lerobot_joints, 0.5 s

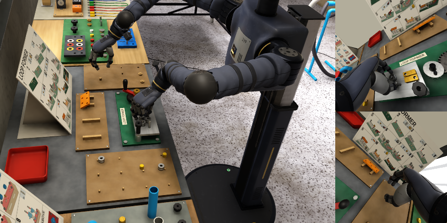R joints 102 49 -115 97 67 -46 50, 622 -237 112, 0 0 -100, 99 16 0, 32, tips 15 24 124, 24 70 125, 7 71 125, -10 40 66, -21 39 60. L joints 93 23 -113 114 48 -82 115, 495 54 52, 0 0 -100, -97 -23 0, 17, tips 14 -25 124, 15 -68 126, 6 -45 63, -10 -42 56, -22 -42 51. Torso joints 711. Base. Camera 685 1109 890, -21 -77 -60, -97 21 8
{"right_j1.pos": 102.4, "right_j2.pos": 49.4, "right_j3.pos": -115.2, "right_j4.pos": 96.8, "right_j5.pos": 67.5, "right_j6.pos": -45.9, "right_j7.pos": 50.5, "right_grip.pos": 33, "right_thumb_x.pos": 14.7, "right_thumb_y.pos": 23.5, "right_thumb_z.pos": 124.2, "right_index_x.pos": 23.7, "right_index_y.pos": 70.4, "right_index_z.pos": 125.5, "right_middle_x.pos": 6.6, "right_middle_y.pos": 70.6, "right_middle_z.pos": 125.1, "right_ring_x.pos": -9.8, "right_ring_y.pos": 40.1, "right_ring_z.pos": 65.9, "right_little_x.pos": -21.4, "right_little_y.pos": 39.0, "right_little_z.pos": 59.5, "left_j1.pos": 93.3, "left_j2.pos": 22.5, "left_j3.pos": -113.1, "left_j4.pos": 114.4, "left_j5.pos": 47.7, "left_j6.pos": -82.1, "left_j7.pos": 115.2, "left_grip.pos": 18, "left_thumb_x.pos": 14.2, "left_thumb_y.pos": -24.9, "left_thumb_z.pos": 124.1, "left_index_x.pos": 15.2, "left_index_y.pos": -68.3, "left_index_z.pos": 125.7, "left_middle_x.pos": 6.5, "left_middle_y.pos": -45.4, "left_middle_z.pos": 62.8, "left_ring_x.pos": -9.6, "left_ring_y.pos": -42.1, "left_ring_z.pos": 56.0, "left_little_x.pos": -21.7, "left_little_y.pos": -41.6, "left_little_z.pos": 50.7, "t1.pos": 711.1, "forward.pos": 0.0, "left.pos": 0.0, "turn_left.pos": 0.0}

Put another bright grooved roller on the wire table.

{"right_j1.pos": 102.8, "right_j2.pos": 49.5, "right_j3.pos": -115.1, "right_j4.pos": 96.9, "right_j5.pos": 67.8, "right_j6.pos": -46.2, "right_j7.pos": 50.3, "right_grip.pos": 34, "right_thumb_x.pos": 14.6, "right_thumb_y.pos": 23.6, "right_thumb_z.pos": 124.2, "right_index_x.pos": 24.5, "right_index_y.pos": 71.2, "right_index_z.pos": 125.1, "right_middle_x.pos": 6.6, "right_middle_y.pos": 71.6, "right_middle_z.pos": 125.7, "right_ring_x.pos": -9.9, "right_ring_y.pos": 40.1, "right_ring_z.pos": 66.0, "right_little_x.pos": -20.7, "right_little_y.pos": 39.2, "right_little_z.pos": 58.8, "left_j1.pos": 96.2, "left_j2.pos": 24.0, "left_j3.pos": -111.4, "left_j4.pos": 116.4, "left_j5.pos": 51.0, "left_j6.pos": -83.4, "left_j7.pos": 114.1, "left_grip.pos": 18, "left_thumb_x.pos": 14.8, "left_thumb_y.pos": -24.6, "left_thumb_z.pos": 124.1, "left_index_x.pos": 15.1, "left_index_y.pos": -68.2, "left_index_z.pos": 125.8, "left_middle_x.pos": 6.5, "left_middle_y.pos": -45.5, "left_middle_z.pos": 62.8, "left_ring_x.pos": -9.7, "left_ring_y.pos": -42.3, "left_ring_z.pos": 56.0, "left_little_x.pos": -21.0, "left_little_y.pos": -40.8, "left_little_z.pos": 51.2, "t1.pos": 708.5, "forward.pos": 0.0, "left.pos": 0.0, "turn_left.pos": 0.0}
